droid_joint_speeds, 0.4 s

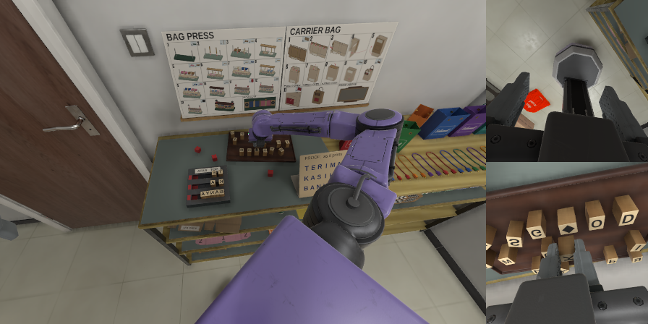R joints 87 89 72 103 -101 -70 -89, 474 -545 71, 29 -30 -91, 72 70 0, 21. L joints 152 41 54 105 99 110 -166, 427 176 406, 0 0 -100, 0 -100 0, 94. Torso joints 776. Head -46 51. Camera 103 -55 686, 44 -45 -78, -72 -69 0

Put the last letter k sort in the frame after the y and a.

[0.13, -0.39, 0.02, 0.24, 0.45, -0.82, 1.54, 1.00, 0.00, 0.00, 0.00, -0.01, 0.00, 0.00, 0.00, 0.00, 0.000, 0.00, 0.00]
